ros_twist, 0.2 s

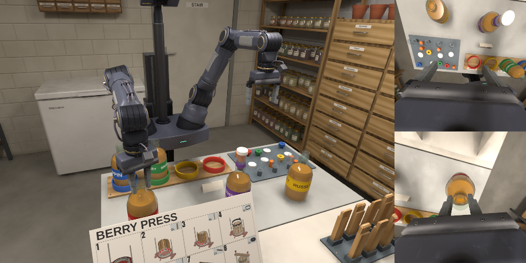R 662 -223 976, 3 0 -100, 31 -95 0, 36. L 484 300 1139, 0 0 -100, 0 -100 0, 110. Base. Camera 1269 -271 1447, -84 32 -43, 34 94 2

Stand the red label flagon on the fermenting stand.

right_twist: {linear: {x: -0.140, y: 0.172, z: 0.050}, angular: {x: 0.02, y: -0.04, z: -0.05}}
right_gripper: {position: 0.001}
left_twist: {linear: {x: -0.003, y: 0.003, z: 0.000}, angular: {x: 0.00, y: 0.00, z: 0.00}}
left_gripper: {position: 0.110}
cmd_vel: {linear: {x: 0.000, y: 0.000}, angular: {z: 0.00}}
